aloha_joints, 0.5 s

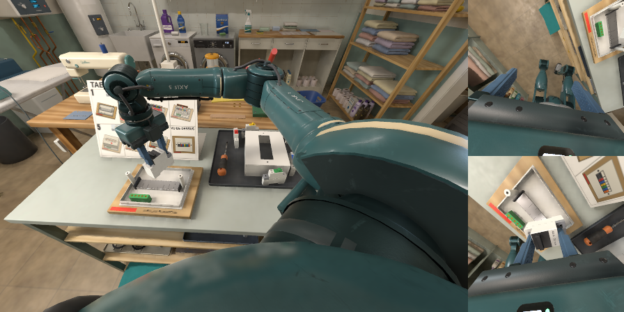R joints 90 34 -86 91 -90 94 43, 498 -145 157, 0 1 -100, 24 -97 -1, 44. L joints 120 46 -85 116 -59 103 -105, 342 161 326, 0 0 -100, 0 -100 0, 110. Torso joints 365. Base. Head -45 44. Camera 87 -58 497, 51 -51 -70, -71 -71 0
[2.087, 0.795, -1.487, 2.027, -1.035, 1.801, -1.830, 1.00, 1.574, 0.593, -1.499, 1.587, -1.563, 1.638, 0.749, 0.40, 0.365, 0.000, 0.000, 0.000, -0.787, 0.772]

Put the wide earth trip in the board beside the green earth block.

[2.087, 0.795, -1.487, 2.028, -1.035, 1.801, -1.830, 1.00, 1.579, 0.343, -1.504, 1.288, -1.585, 1.626, 0.236, 0.31, 0.365, 0.000, 0.000, 0.000, -0.786, 0.772]
